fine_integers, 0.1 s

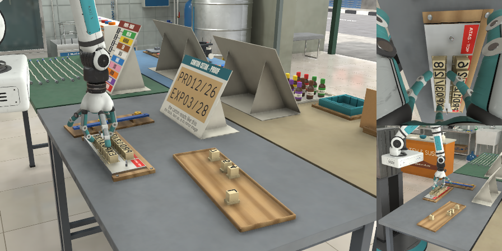R 351 216 49, -4 0 -100, 67 -74 -3, 158, tips 0 -119 127, 112 -36 129, 16 20 148, -69 95 130, -23 -7 149. Base. Camera 197 -1053 530, 33 88 -34, 94 -34 0
35086,21578,4853,-29149,-11206,577,15810,0,-11883,12694,11179,-3617,12922,1552,1996,14807,-6872,9480,12951,-2270,-719,14867,0,0,0

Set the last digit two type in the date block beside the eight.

35130,21550,6474,-29210,-11230,399,15767,0,-11874,12646,11154,-3635,12955,1835,2300,14938,-6822,9430,13030,-2340,-698,14864,7,1,1
